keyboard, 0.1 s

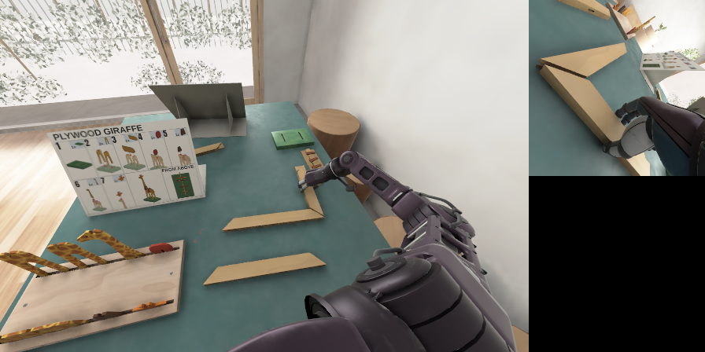R 182 566 440, -3 96 27, -99 0 -11, 36, tips 13 22 106, 21 71 107, 2 71 107, -8 34 56, -18 32 50. Base. Head -24 48. Camera 1382, 0 75 67, 100 0 0

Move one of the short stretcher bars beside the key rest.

> x15
